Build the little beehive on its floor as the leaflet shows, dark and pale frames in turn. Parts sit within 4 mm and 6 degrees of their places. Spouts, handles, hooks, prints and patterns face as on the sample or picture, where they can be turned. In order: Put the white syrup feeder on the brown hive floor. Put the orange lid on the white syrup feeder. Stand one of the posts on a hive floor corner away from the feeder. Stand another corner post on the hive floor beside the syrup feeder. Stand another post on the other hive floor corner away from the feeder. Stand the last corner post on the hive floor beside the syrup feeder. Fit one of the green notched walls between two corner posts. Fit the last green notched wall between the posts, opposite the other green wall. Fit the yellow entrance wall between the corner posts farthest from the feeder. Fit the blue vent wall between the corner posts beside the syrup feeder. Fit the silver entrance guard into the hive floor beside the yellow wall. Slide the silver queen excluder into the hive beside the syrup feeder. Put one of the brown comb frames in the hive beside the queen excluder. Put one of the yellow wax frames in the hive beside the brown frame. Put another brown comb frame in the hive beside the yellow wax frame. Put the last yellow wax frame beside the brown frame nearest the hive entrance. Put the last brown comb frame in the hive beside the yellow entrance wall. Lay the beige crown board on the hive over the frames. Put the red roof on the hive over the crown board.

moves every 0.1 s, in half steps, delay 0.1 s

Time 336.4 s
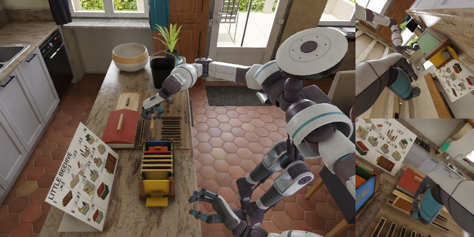C542 R463712498499600500400499503000t524542633i527569636m509555579e542685597 L516704362403475499499507400026t521465653i529419654m506419655e659661294

R500420489500484500500
R502420485500476500500
R504424478500470500500e487466495
R503424470500466500500e486466494
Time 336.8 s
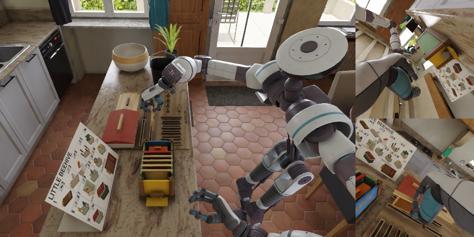C542 R464697495500600500400500492000t524542633i527569636m509555579e540680595 L516704362403475499499507400026t521465653i529419654m506419655e659661294

R504432461499466499500
R505440452499466499500
R507460442499468499500
R507472437500468500500
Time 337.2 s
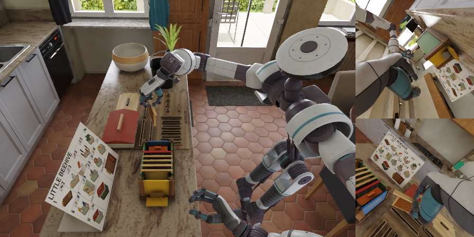C542 R465683488500600500405500469000t524542633i527569636m509555579e535674592 L516704362403475499499507400026t521465653i529419654m506419655e659661294

R507486428499468501500
R509492424499466501500
R510496420499466499500
R510494420499466499500e468498451
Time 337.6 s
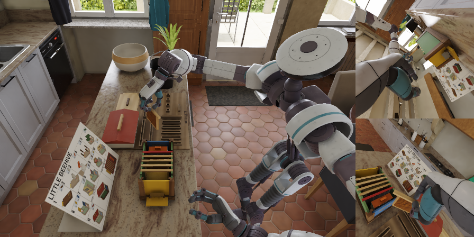C542 R466679474500600500415499448000t524542633i527569636m509555579e529674583 L516704362403475499499507400026t521465653i529419654m506419655e659661294

R509494421499466499500e469496449
R509494421500466500500e470500446
R510492420499466501500e471502442
R510496420497466500500e471502439
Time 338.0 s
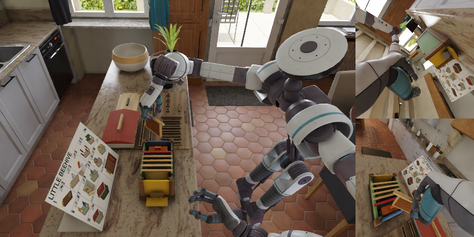C542 R469677455500600500432500426000t524542633i527569636m509555579e521674569 L516704362403475499499507400026t521465653i529419654m506419655e659661294

R510494420499466499500
R509496418499464499500
R509494418500464500500
R509494421500466500500
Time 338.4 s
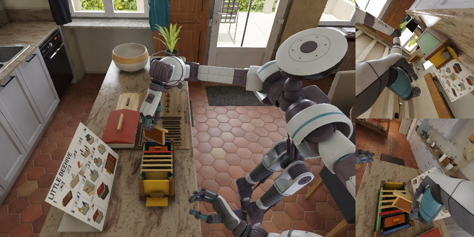C542 R471676439501600500453500412000t524542633i527569636m509555579e515674555 L516704362403475499499507400026t521465653i529419654m506419655e659661294

R510494420500466500500
R510494420497466500500
R509500421497466500500e483494426
R509506424500468500500
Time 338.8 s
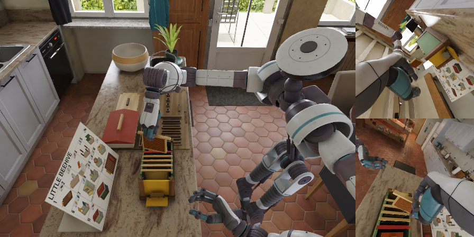C542 R473675424501600500473500404000t524542633i527569636m509555579e512673543 L516704362403475499499507400026t521465653i529419654m506419655e659661294

R508518430500472500500
R508534438500478500500
R505546455499486501500
R504550469499492501500
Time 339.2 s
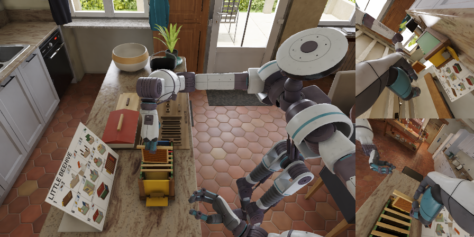C542 R475679410502600500492500400000t524542633i527569636m509555579e510674529 L516704362403475499499507400026t521465653i529419654m506419655e659661294

R501548486
R502542493
R501528499
R501520499
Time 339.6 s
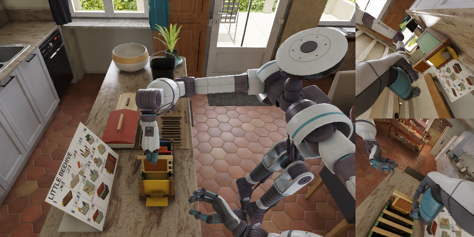C542 R475688405501600500496500400000t524542633i527569636m509555579e511679527 L516704362403475499499507400026t521465653i529419654m506419655e659661294

hold
R500502500500498500500
hold
hold
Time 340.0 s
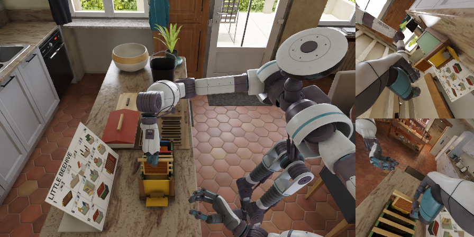C542 R475691405501600500496500400000t524542633i527569636m509555579e511681527 L516704362403475499499507400026t521465653i529419654m506419655e659661294

R497504500501500499500
R497512500
R499522499
R500530500
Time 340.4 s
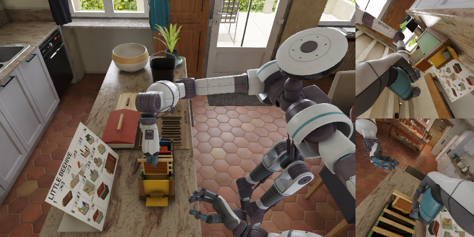C542 R475692405502600500497500400000t524542633i527569636m509555579e511681526 L516704362403475499499507400026t521465653i529419654m506419655e659661294

R500540500e502518509
R500550500e505522512
R500560500
R500562500499500499500
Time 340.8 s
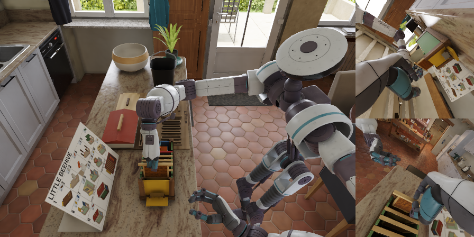C542 R475702405502600501497501400000t524542633i527569636m509555579e512687528 L516704362403475499499507400026t521465653i529419654m506419655e659661294

R501564501
R499556501
R499538501
R500524500
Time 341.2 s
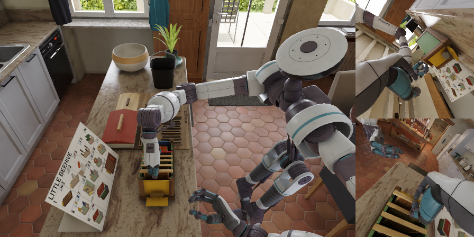C542 R475712405503600500497500400000t524542633i527569636m509555579e514692529 L516704362403475499499507400026t521465653i529419654m506419655e659661294

hold
hold
R500500500
hold
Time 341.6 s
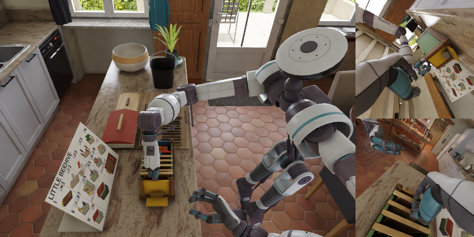C542 R475716405502600500497500400000t524542633i527569636m509555579e514694529 L516704362403475499499507400026t521465653i529419654m506419655e659661294

hold
R500502500
R500504500
R500508500
R500508500
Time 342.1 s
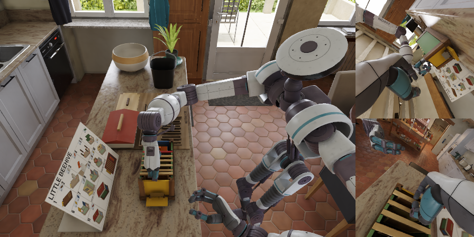C542 R475716405502600500497500400000t524542633i527569636m509555579e514694529 L516704362403475499499507400026t521465653i529419654m506419655e659661294

R500510500
R500508500
R500508500
R500508500
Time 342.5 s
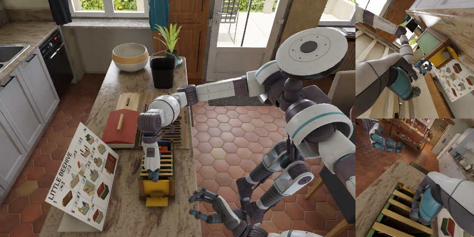C542 R475718405503600500497500400000t524542633i527569636m509555579e515696530 L516704362403475499499507400026t521465653i529419654m506419655e659661294

hold
hold
hold
Rt501503499i500497499
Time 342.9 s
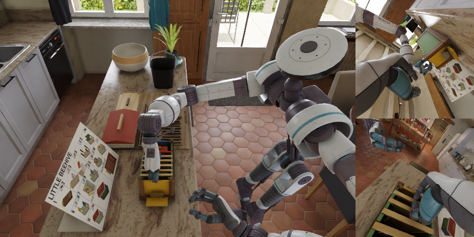C542 R475719405502600500497500400000t524542633i527569636m509555579e515696530 L516704362403475499499507400026t521465653i529419654m506419655e659661294

R500498500t500499500i500499500
Ri500501500
Rt500499500
R500498500t500498500i500503500m500500502
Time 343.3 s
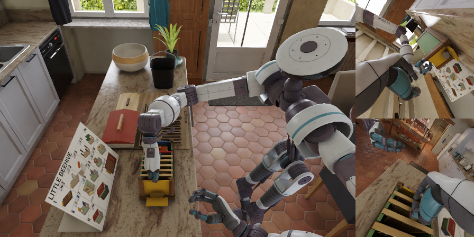C542 R475719405502600500497500400001t524541633i527570636m509555579e515696530 L516704362403475499499507400026t521465653i529419654m506419655e659661294

R500496500t500495500i499507500m500499507
R500490500t500495500i499508500m500500507
R500484500t500497500m500500507
R500480500t500501500m500500507
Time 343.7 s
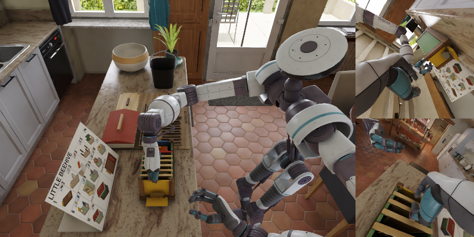C542 R475718405502600500497500400008t524537633i526577636m509555585e515696530 L516704362403475499499507400026t521465653i529419654m506419655e659661294

R500476500i500501499m500499506
R500472500t500501500e494478500
R500470500m500500502
R500472500
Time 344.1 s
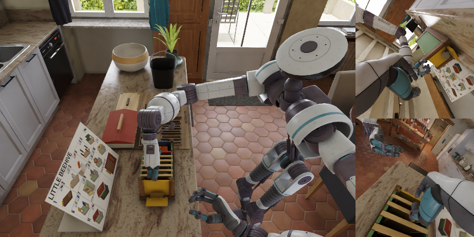C542 R475711405502600500497500400008t524538633i526578635m509554592e513691529 L516704362403475499499507400026t521465653i529419654m506419655e659661294

R500478500
R500486500
R500494500
hold
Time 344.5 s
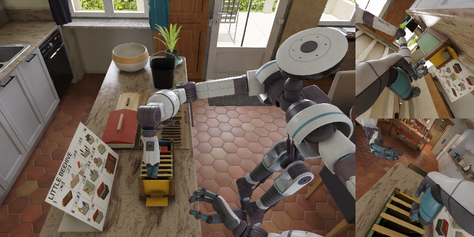C542 R475708405502600500497500400008t524538633i526578635m509554593e513690529 L516704362403475499499507400026t521465653i529419654m506419655e659661294

hold
Ri500500501
Rt501496505i499505507m499500505
Rt500483516i499521517m498504525
Rt499465520i501539518m497531551
Rt501457512i500541509m498558552
Rt499467503i502526501m499568533
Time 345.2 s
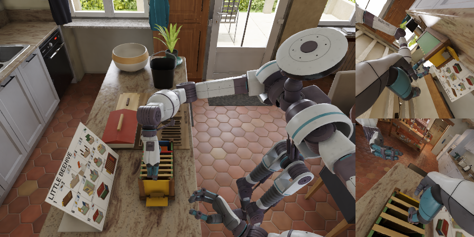C542 R475708405502600500497500400058t524512653i526611655m507570635e513690529 L516704362403475499499507400026t521465653i529419654m506419655e659661294

Rt498482498i504511498m500539511
Rm500522500
hold
Rt499499500i501504499
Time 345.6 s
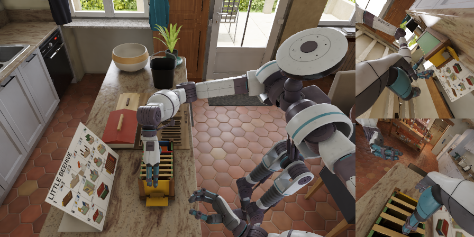C542 R475708405502600500497500400118t522487652i529626655m506624655e513690529 L516704362403475499499507400026t521465653i529419654m506419655e659661294

Rt499505501i500502499m500499500
R498492504t500509501i500498500m500494500
R495482510t500512501i500494500m500491500
R489472529500502500500t500512501i500494499m500490500
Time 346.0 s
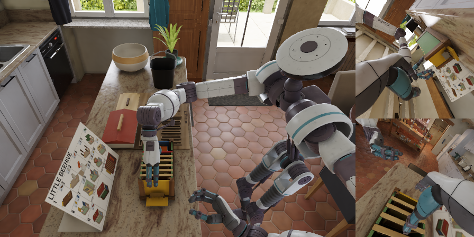C542 R475708405503600500497500400115t521490653i529623656m506627654e513690529 L516704362403475499499507400026t521465653i529419654m506419655e659661294

R482472552501504499500i500495498m500489500
R473480580500510500500i500494499m500489500
R465490600500516500500t500501498i500492500m500489500
R460502613500522500500t500505499i500490500m500489500e519500591
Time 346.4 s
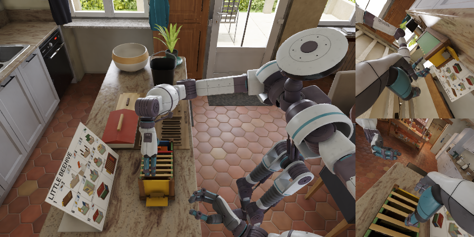C542 R471703415502600500494500400091t522503654i529615654m506613654e513688536 L516704362403475499499507400026t521465653i529419654m506419655e659661294

R460506613500526500500t500508499i500489500m500489500e523498593
R460512610500530500500t500510500i500490500m500489500
R462514609501530501500t500510500i500490500m500489500
R462516609501530501500t500511500i501489500m500489500
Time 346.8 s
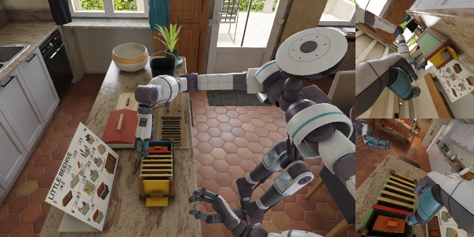C542 R463704438502600499476500403070t522510653i529602655m506599654e518688555 L516704362403475499499507400026t521465653i529419654m506419655e659661294

R462514612500530500500t500510500i501489500m500489500
R460516613501530499500t500510500i500489500m500490500e538498577
R462514612503530500500t500510500i500489500m500495500e537494572
R460512610501530501500t500510500i500495500m500495500e538494568
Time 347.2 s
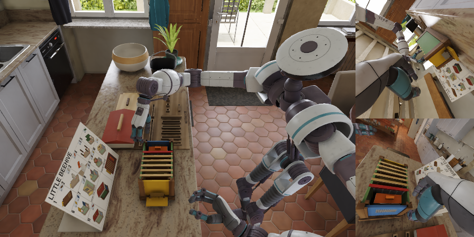C542 R455707460502600499456500410043t522523653i530588655m506585654e525690571 L516704362403475499499507400026t521465653i529419654m506419655e659661294

R462516609500530500500t500510500i500495500e540498564
R460514610501530501500t500501500
R460516610501530501500t500499500i500499500
R460516610501530501500t500501500i500499500
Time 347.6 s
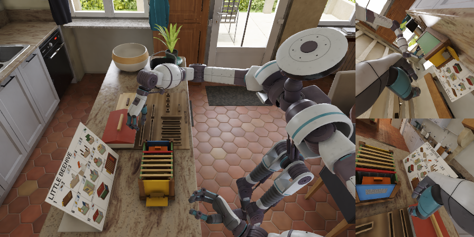C542 R447710483501600499438500422027t522533653i530581655m506581654e533689585 L516704362403475499499507400026t521465653i529419654m506419655e659661294

R460514613501532501500i500498500
R462514612501532501500t500501500i500499500e534490545
R462514612500530500500t500501500e531488539
R462514609500530500500t500502500i500501500e528490534
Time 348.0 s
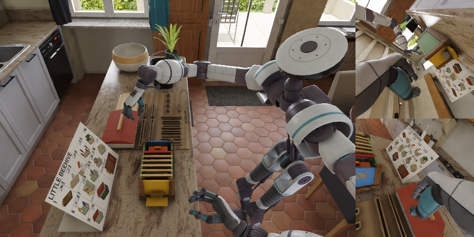C542 R437713509501600499420500440026t522534653i530579655m506580654e542688596 L516704362403475499499507400026t521465653i529419654m506419655e659661294

R460512610501530501500
R460518610503530500500
R460516610501530501500
R460514610501530501500
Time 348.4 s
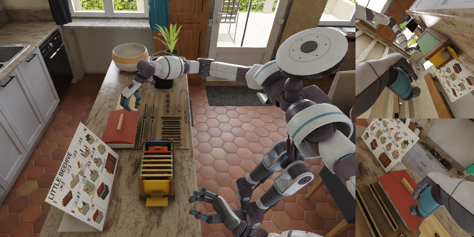C542 R429716531501600499409501458024t522536653i530580655m506580654e547687601 L516704362403475499499507400026t521465653i529419654m506419655e659661294

R462514612501532501500e516490518
R462514609501532501500
R460516610503530503500
R460526607503528500500
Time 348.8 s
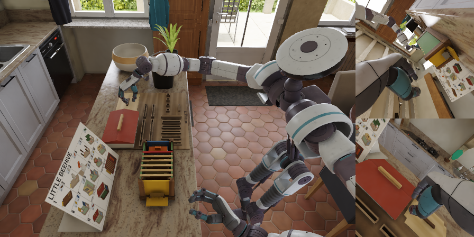C542 R422719551501600499403500476024t522536653i530580655m506580654e549685604 L516704362403475499499507400026t521465653i529419654m506419655e659661294

R462532606503528500500
R465542595501522501500
R470552585501516501500e499506499
R478564564501508501500
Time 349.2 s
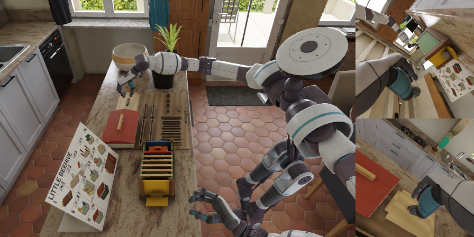C542 R413726575500600499400500496024t522536653i530580655m506580654e549687603 L516704362403475499499507400026t521465653i529419654m506419655e659661294

R484566545501504501500
R492556521
R495542507
R499522499
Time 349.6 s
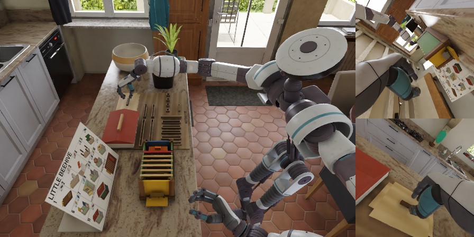C542 R410738583500600499400500499024t522536653i530580655m506580654e549690602 L516704362403475499499507400026t521465653i529419654m506419655e659661294

hold
hold
hold
R499512499t499501500i500499500m500499500
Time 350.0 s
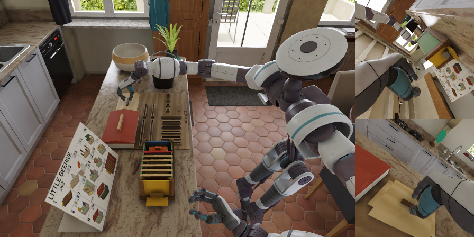C542 R410740583500600500400500499024t522536653i530580655m506580654e549691602 L516704362403475499499507400026t521465653i529419654m506419655e659661294

R499524499t499504500i500495500m500496500
R500530497t500505500m500495500
R499524499t500505500i500494500m500495500
R500514500t500505500i500494500m500495500
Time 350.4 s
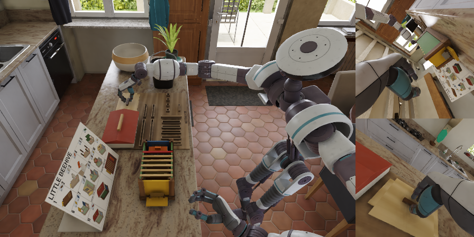C542 R410745582500600500400500499016t521540653i530576655m506576654e549693601 L516704362403475499499507400026t521465653i529419654m506419655e659661294

R500508500t500502500i500494500m500495500
Rt500499500i500499500m500495500
Rt500504499i500497499m500500499
Rt501511497i500494498m500499499
